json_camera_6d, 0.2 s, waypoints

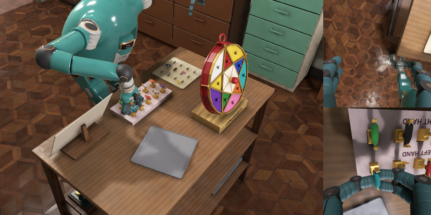R -126 13 1497, 9 63 77, 62 -64 45, 4, tips 0 -12 129, 12 10 130, -12 9 131. L 195 -565 1892, -1 73 68, -50 59 -64, 126, tips 0 75 145, 12 -74 147, -12 -74 147. Base. Camera 1090, 2 -73 -68
{"right": {"position": [-0.126, 0.013, 1.497], "rotation": [-0.781, -0.434, 0.448, 0.617, -0.644, 0.452], "gripper": 0.004, "thumb": [0.000, -0.012, 0.129], "index": [0.012, 0.010, 0.130], "middle": [-0.012, 0.009, 0.131]}, "left": {"position": [0.195, -0.565, 1.892], "rotation": [0.866, 0.347, -0.360, -0.500, 0.585, -0.638], "gripper": 0.126, "thumb": [0.000, 0.075, 0.145], "index": [0.012, -0.074, 0.147], "middle": [-0.012, -0.074, 0.147]}, "base": [0.000, 0.000, 0.000]}

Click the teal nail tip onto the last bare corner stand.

{"right": {"position": [-0.131, 0.014, 1.501], "rotation": [-0.781, -0.437, 0.446, 0.618, -0.640, 0.456], "gripper": 0.000, "thumb": [0.000, -0.009, 0.128], "index": [0.012, 0.006, 0.129], "middle": [-0.012, 0.005, 0.128]}, "left": {"position": [0.195, -0.565, 1.891], "rotation": [0.866, 0.353, -0.354, -0.500, 0.587, -0.637], "gripper": 0.126, "thumb": [0.000, 0.075, 0.145], "index": [0.012, -0.074, 0.147], "middle": [-0.012, -0.074, 0.147]}, "base": [0.000, 0.000, 0.000]}
